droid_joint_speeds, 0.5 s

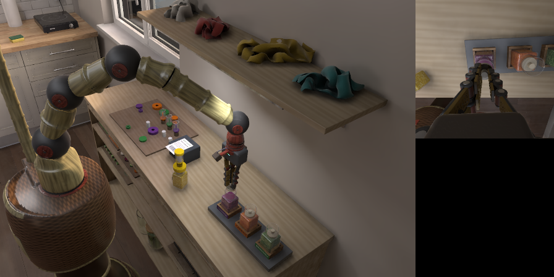R joints 39 25 26 74 0 55 -38, 549 -412 180, 0 0 -100, -1 -100 0, 12. Torso joints 272. Base. Camera -130 -1107 1112, 50 63 -60, 79 -61 2

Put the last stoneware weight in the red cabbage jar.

[0.00, 0.04, 0.03, 0.00, 0.00, -0.06, -0.02, 0.94, 0.000, 0.000, 0.000, 0.000]
